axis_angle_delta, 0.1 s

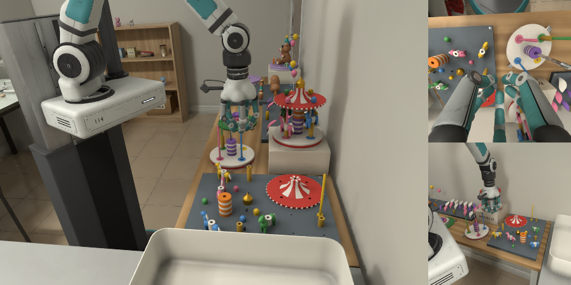R 453 224 159, 0 0 -100, 47 88 0, 22, tips 0 -19 146, 18 -6 147, 11 16 147, -11 15 147, -18 -6 147. Base. Camera 908 -453 533, -56 69 -46, 79 61 -7

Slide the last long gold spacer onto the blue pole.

position: 3.1 -2.0 -4.5; rotation: -0.30 -0.95 0.01 0.5; gripper: 2.2; thumb: 0.0 0.0 0.0; index: 0.0 0.0 0.0; middle: 0.0 -0.1 0.0; ring: 0.0 0.0 0.0; little: 0.0 0.0 0.0
base: 0.0 0.0 0.0
